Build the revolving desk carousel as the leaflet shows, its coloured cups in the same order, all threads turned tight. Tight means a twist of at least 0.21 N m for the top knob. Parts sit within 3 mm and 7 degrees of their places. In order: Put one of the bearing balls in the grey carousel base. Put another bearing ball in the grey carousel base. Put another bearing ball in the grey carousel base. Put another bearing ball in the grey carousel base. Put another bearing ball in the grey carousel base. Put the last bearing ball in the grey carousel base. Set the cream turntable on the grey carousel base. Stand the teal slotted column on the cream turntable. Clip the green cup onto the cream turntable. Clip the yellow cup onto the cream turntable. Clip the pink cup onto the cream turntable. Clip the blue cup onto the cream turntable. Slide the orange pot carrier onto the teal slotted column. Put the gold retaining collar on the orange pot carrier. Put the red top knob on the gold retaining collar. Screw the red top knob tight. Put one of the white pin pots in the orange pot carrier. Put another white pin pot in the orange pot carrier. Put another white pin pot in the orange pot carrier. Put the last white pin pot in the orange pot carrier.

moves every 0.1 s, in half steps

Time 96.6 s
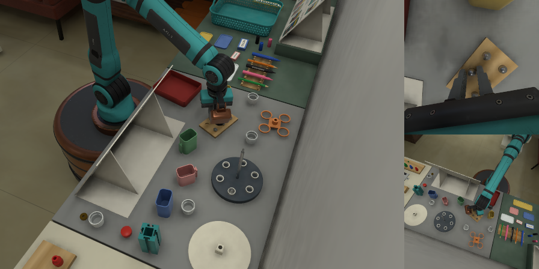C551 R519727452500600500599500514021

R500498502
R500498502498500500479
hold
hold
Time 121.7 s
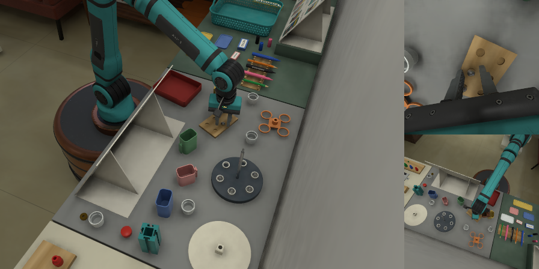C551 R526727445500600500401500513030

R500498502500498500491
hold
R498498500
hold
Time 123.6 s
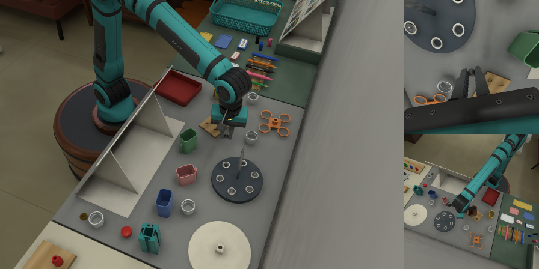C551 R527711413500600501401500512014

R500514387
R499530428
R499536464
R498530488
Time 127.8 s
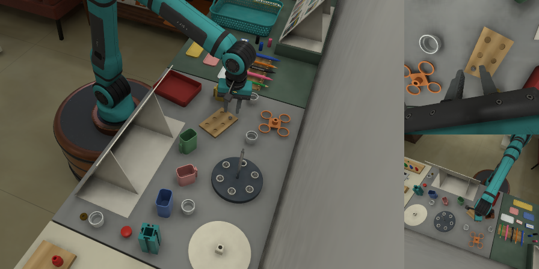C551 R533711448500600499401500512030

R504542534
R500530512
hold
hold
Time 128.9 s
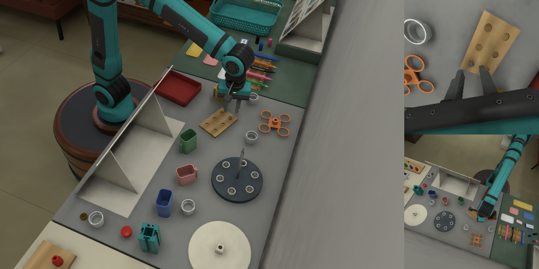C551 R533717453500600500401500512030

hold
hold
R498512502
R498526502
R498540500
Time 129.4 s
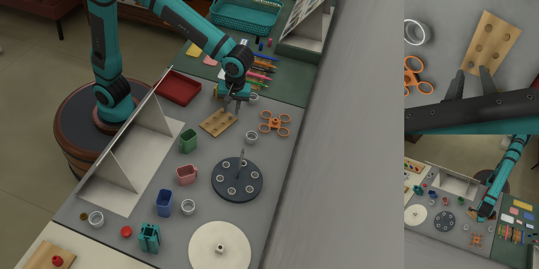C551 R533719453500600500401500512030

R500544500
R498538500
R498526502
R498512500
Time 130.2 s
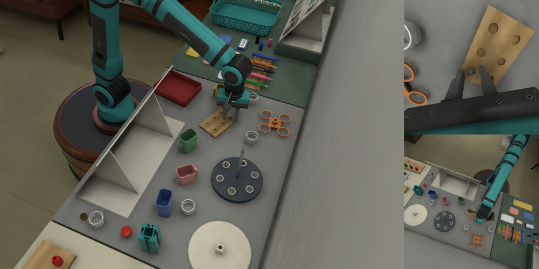C551 R533727452500600500401500513022

hold
hold
R500498502500500500479
hold
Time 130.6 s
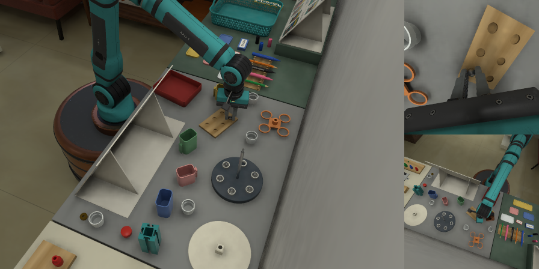C551 R533727452500600500401500513015

hold
R498496500
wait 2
R498474498
R499452490500502500500
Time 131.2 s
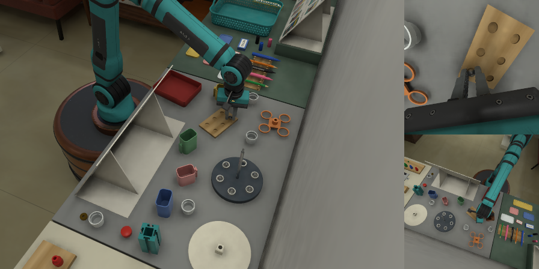C551 R533727452500600500401500513014

R504434467500508500500
R508436438500518500500
R514444403500528500500
R517452377500534500500
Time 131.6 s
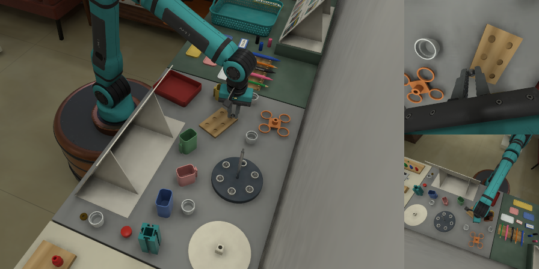C551 R535716443500600500402500522014

R518462361498538500500
R519474355498540501500
R518484356498542501500
R517494360498540501500
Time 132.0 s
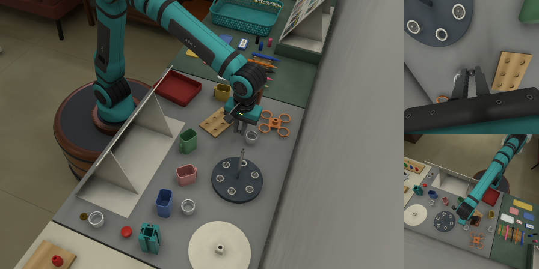C551 R538711422500600500409500542014

R515508378498534501500
R512520405498526501500
R508532442499516498500
R503534473499508498500
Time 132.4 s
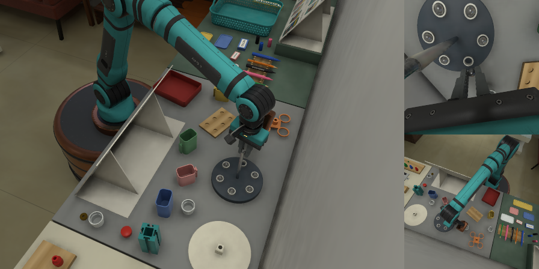C551 R541713400500600500420499560014

R500526493
hold
hold
hold
hold
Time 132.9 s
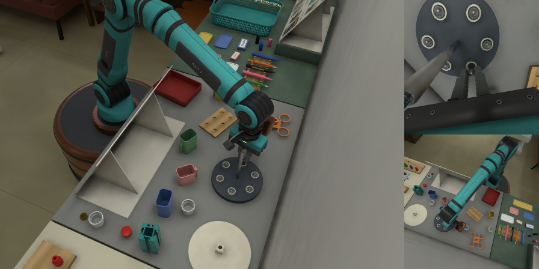C551 R541717399500600500420500560014

hold
R501498502
R502498503
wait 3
R498506501
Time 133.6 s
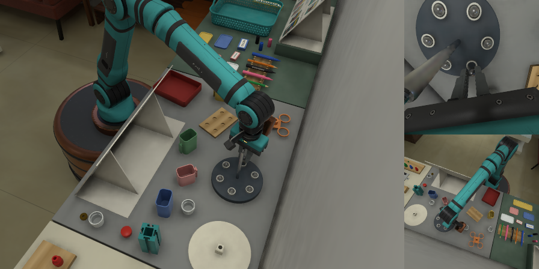C551 R541717399500600500420500560014

R498516501
R498526501
R498526501
R498520501
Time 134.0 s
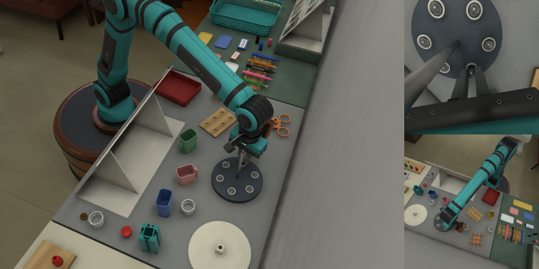C551 R541721399500600500420500560014

R498514501
hold
R498502501
hold
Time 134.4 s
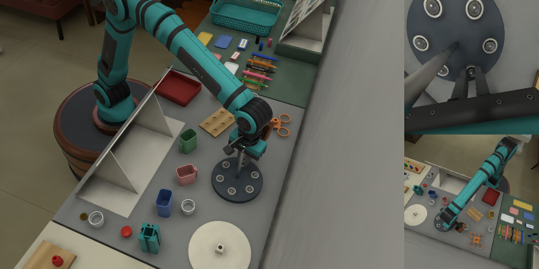C551 R541723399500600500420500560014

hold
R500498503500500500510
hold
hold
hold
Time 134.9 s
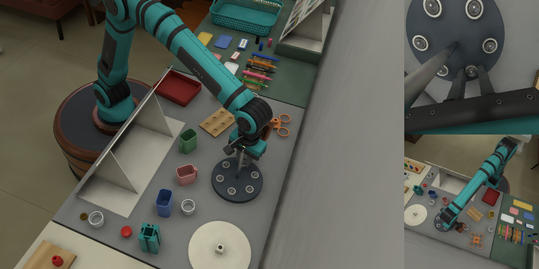C551 R541723399500600500420500560024

R498484501
R497460500
R496426491497494502500
R491400474492482503500
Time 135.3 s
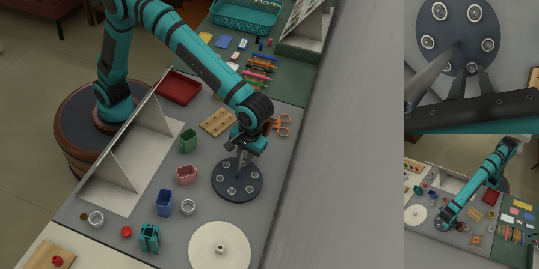C551 R541716398499600499419500559024

R480390450489472506514
R466394424489468508500
R455410399490470506500
R448428380491476505500
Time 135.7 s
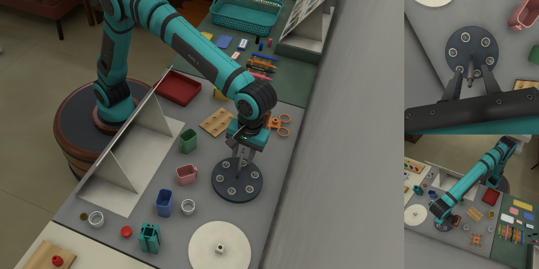C551 R535698384497600493410500543038

R448450367489482505500
R451470360487490506500
R456492356480494509500
R460516354474498511500
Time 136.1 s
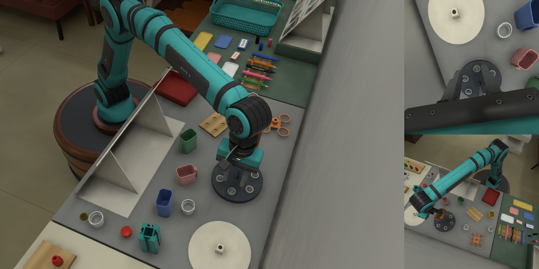C551 R527694360494599485407500537038

R464538357467500513500
R467558363463500515500
R471572374463500515500
R473578390465500514500
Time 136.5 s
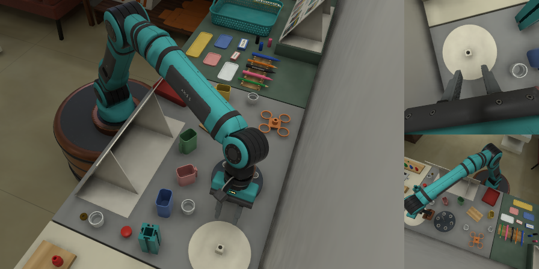C551 R521704336486593466407500537038

R480578418471502509500
R490568452481500506500
R497548482490500502500
R499524498
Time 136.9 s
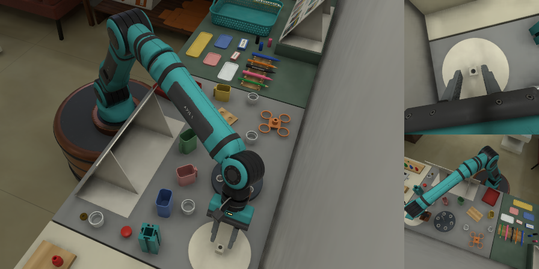C551 R519715327483588456407500537038

hold
hold
hold
R501512502
R501530502
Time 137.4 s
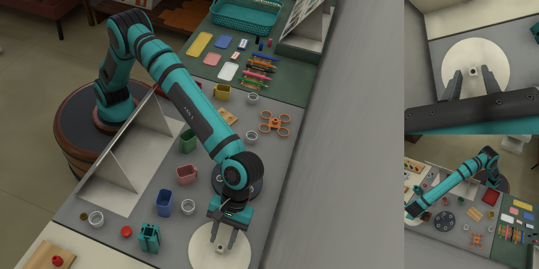C551 R519716327483588456407500537038

R501546502
R501552502
R499544503
R499530503
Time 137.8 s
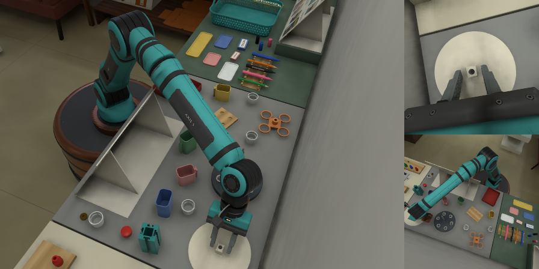C551 R520725327483588456407500537038

R499514503
hold
hold
R499496503498500501489
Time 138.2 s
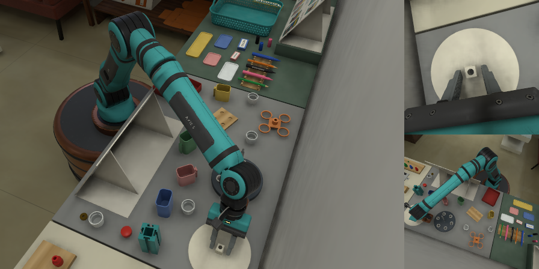C551 R520727327483588456407500537038

hold
hold
R501496502
R501496502500500500473
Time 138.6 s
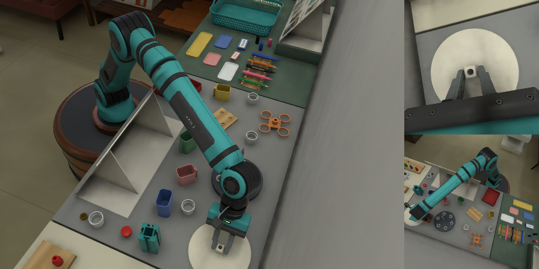C551 R519727327482588455407500537027

hold
hold
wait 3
R500468506
R503436512502500499500
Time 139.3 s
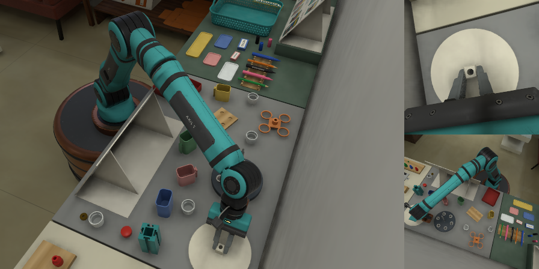C551 R520727327482588455407500537022

R507396534502498499500
R511376558504494499500
R518366583504492499500
R521366597506490498500
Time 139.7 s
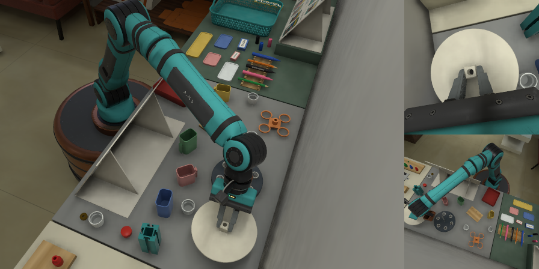C551 R522705337485589457406500534022

R525374608506492498500
R528382615506492498500
R531390623
R534402630
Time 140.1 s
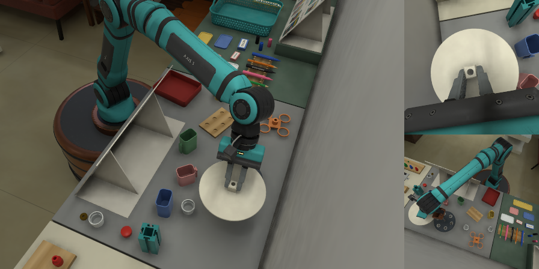C551 R526687354487590458405500530022

R539420637498506501500
R541440638495510504500
R538468624493514504500
R530492600492512503500
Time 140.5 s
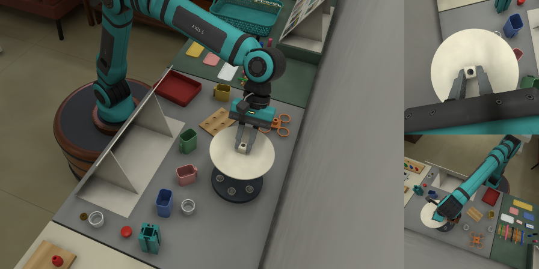C551 R534675380483588456406500535022

R519518563
R511532534498504501500
R503528512
R500514504
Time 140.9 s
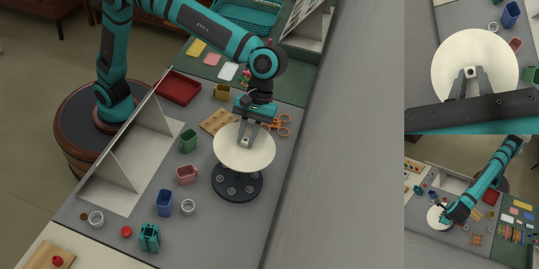C551 R536680386482588455407500538022

hold
hold
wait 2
R498502501
R498506501
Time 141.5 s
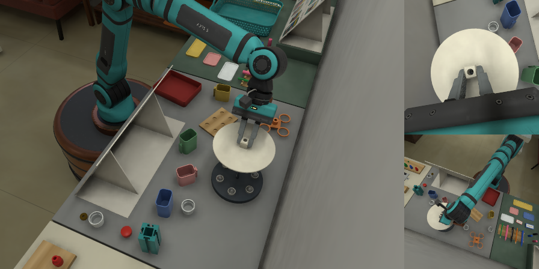C551 R536681386482588456407500538022

R500510500
R500510500
R499510503
R499508503
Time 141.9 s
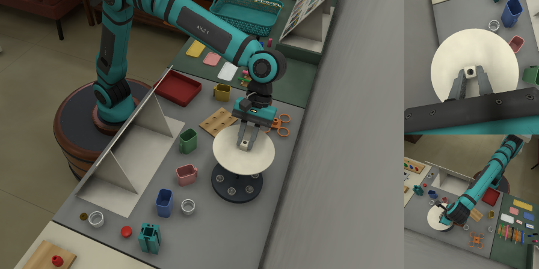C551 R536683386482588456407500538022

R499508503
R499508503
R498510501
R498510501
